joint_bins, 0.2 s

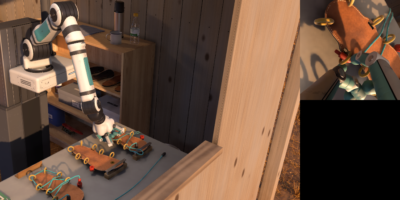R joints 17 44 112 51 41 -50, 535 -11 49, 8 50 -86, 98 -19 -2, 37, tips 0 25 107, 15 -5 147, 16 22 108, -16 22 108, -14 -4 148. Torso joints 766. Base. Camera 1417 -1241 975, -44 79 -43, 86 51 7

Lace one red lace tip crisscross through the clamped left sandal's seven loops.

134 125 132 132 135 106 59 128 128 128 128 128 128 128 128 128 128 128 128 127 127 127 128 128 128 128
